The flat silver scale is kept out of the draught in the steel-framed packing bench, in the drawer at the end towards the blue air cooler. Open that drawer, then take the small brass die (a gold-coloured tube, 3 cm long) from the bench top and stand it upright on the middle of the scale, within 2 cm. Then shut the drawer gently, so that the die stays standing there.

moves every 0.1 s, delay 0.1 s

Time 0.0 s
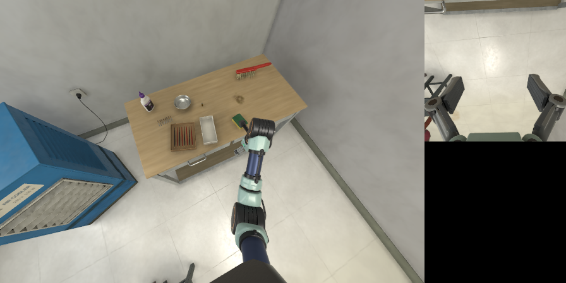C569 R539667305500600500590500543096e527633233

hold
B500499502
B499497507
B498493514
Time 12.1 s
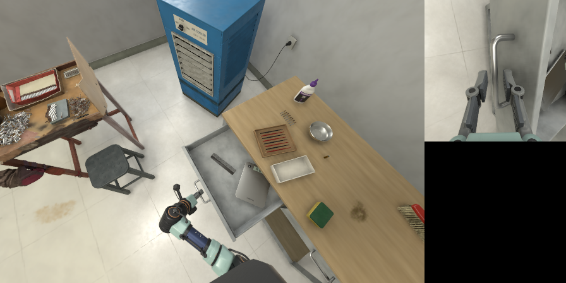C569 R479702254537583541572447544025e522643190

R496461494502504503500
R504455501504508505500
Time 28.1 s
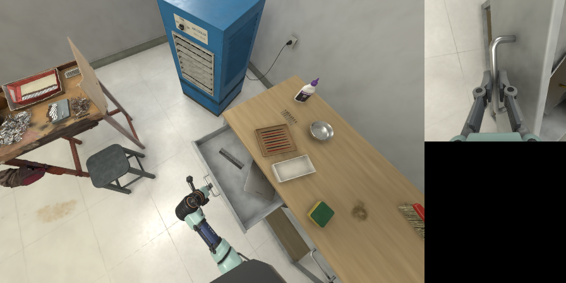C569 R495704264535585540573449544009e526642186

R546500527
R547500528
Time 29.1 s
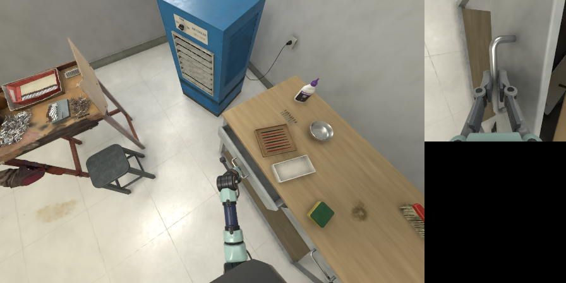C569 R535704289535585540573449544009e520643189

R531500518
R526500516
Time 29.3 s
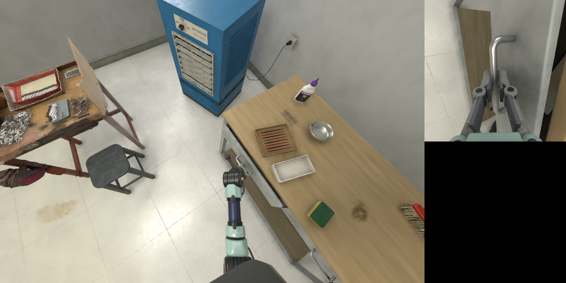C569 R541704292535584541573448544009e520643193

R521499513
R518499511
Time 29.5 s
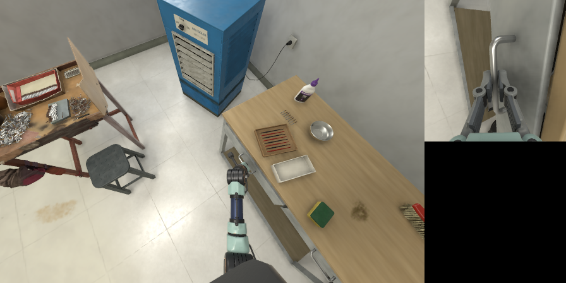C569 R544704294535584541573448544009e520643195

R515500509
R514500508
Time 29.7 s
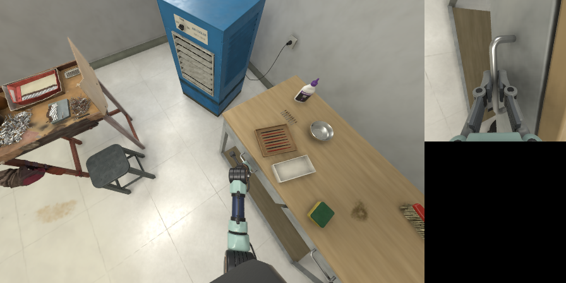C569 R546704295535584541573448544009e520643197

R512500507
R510500507
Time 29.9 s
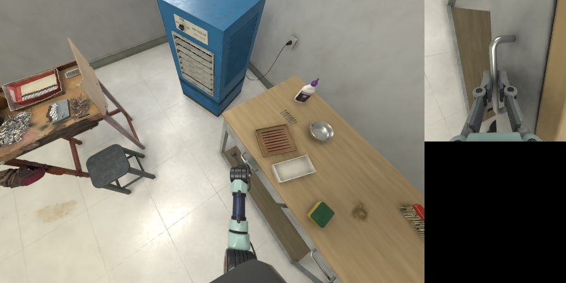C569 R547705296535584541573448544009e521643197

R510500506
hold
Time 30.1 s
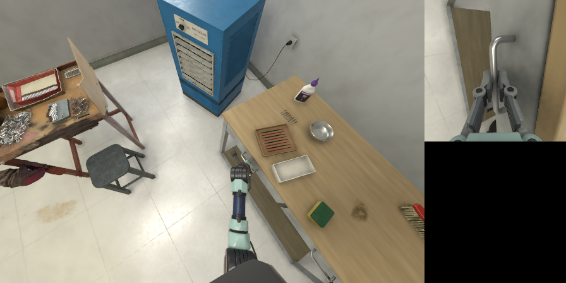C569 R548704296535584541573448544009e521643198

R509500506
R509499506
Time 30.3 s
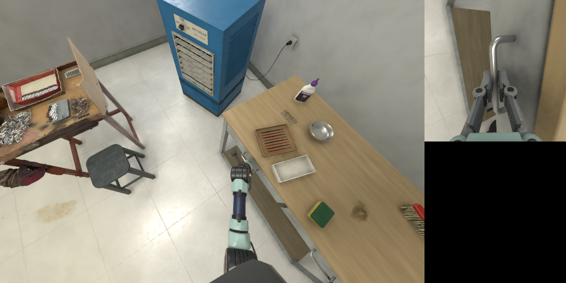C569 R548705296535584541573448544009e521643198

hold
R510499506
hold
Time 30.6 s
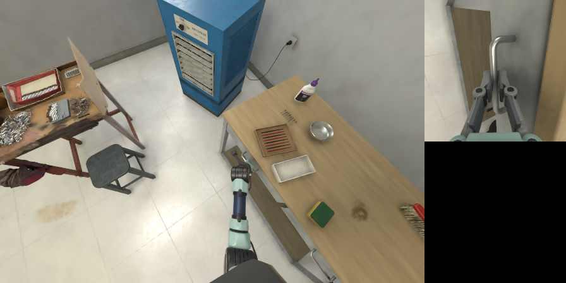C569 R548704297535584541573448544009e521643198

R510499506
R510499506
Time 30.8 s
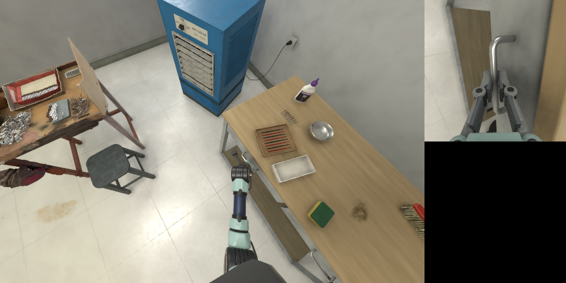C569 R548705297535584541573448544009e521643198

hold
hold
R505499503500500498516
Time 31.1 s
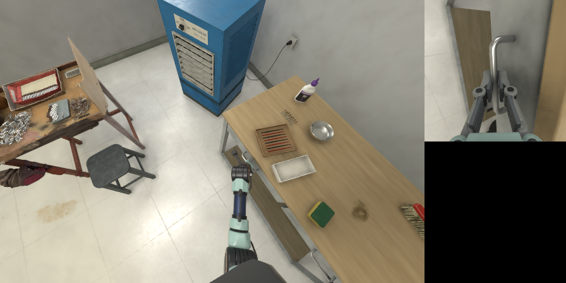C569 R549705297535584541573448544009e521643199

R501499501
R499499499
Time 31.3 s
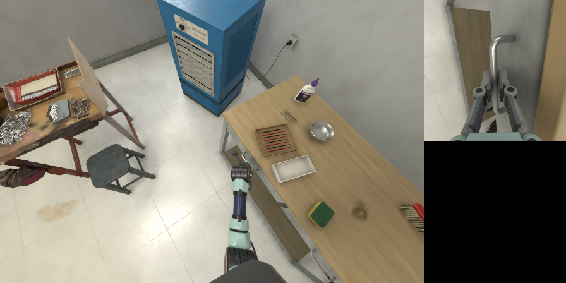C569 R549704297536584541573448544012e521643198

R496499497
R495494496
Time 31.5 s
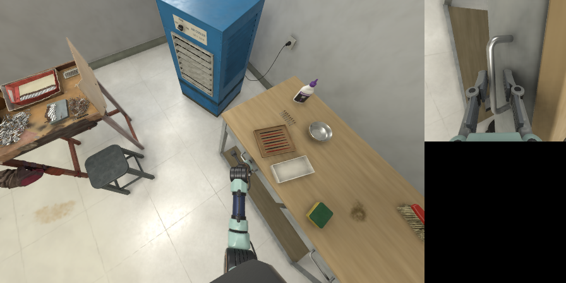C569 R548704296537584541573447544025e520643198

R494487495
R491479490
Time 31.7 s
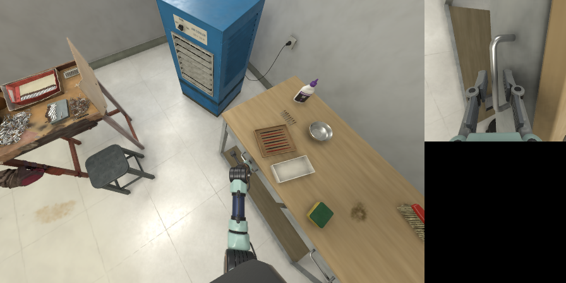C569 R547703296537584541572447544025e520643197

R487474486500500500535
R480470481
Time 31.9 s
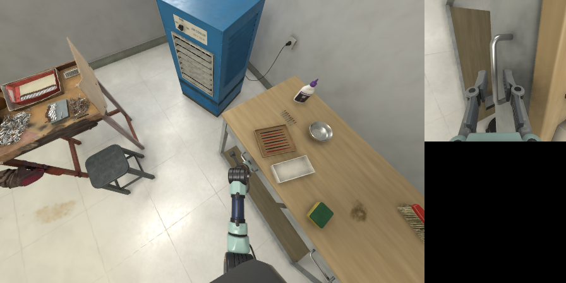C569 R546699294537584541572447544025e520643194

R474468478
R470471475
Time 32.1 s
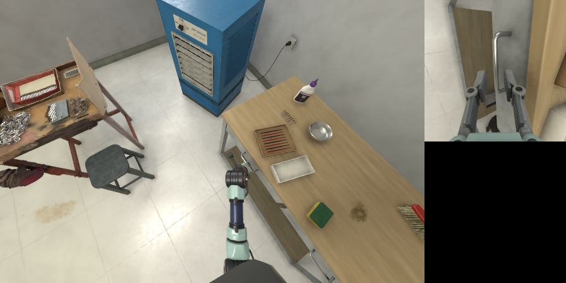C569 R541692290537584541572447544032e520643189

R468477476
R473484481
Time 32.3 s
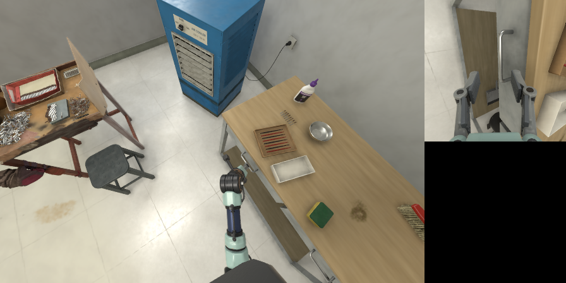C569 R535686285537584541572447544058e520643185

R482491488
R492496494
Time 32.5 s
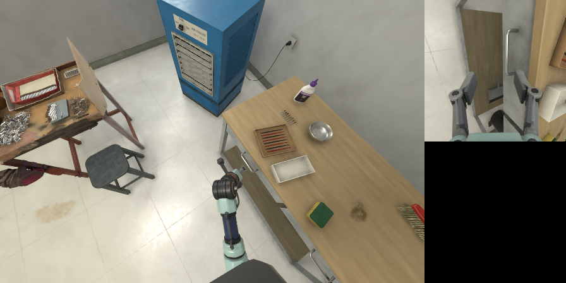C569 R529682280537583541572447544060e522642182

hold
hold
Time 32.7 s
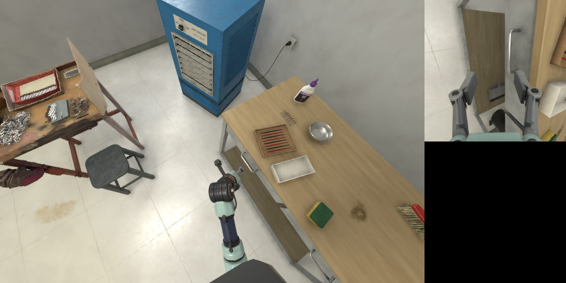C569 R527681278537583541572447544060e522642181

hold
hold
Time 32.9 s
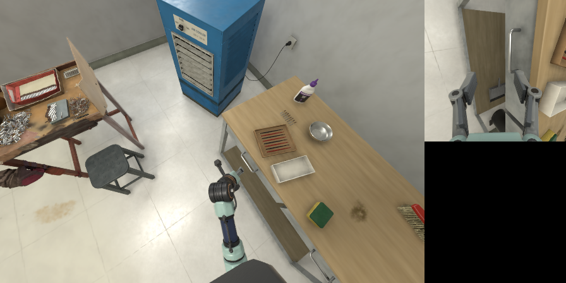C569 R527681278537584541572447544060e522642181

hold
hold
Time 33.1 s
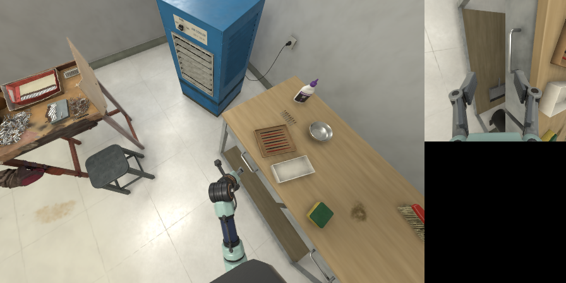C569 R527681278537584541572447544060e522642181

hold
hold
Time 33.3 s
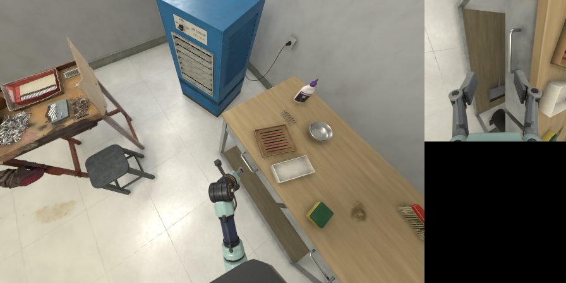C569 R527681278537584541572447544060e522642181

hold
hold
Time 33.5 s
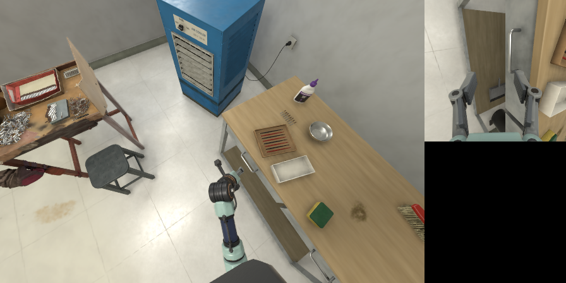C569 R527681278537584541572447544060e522642181

done
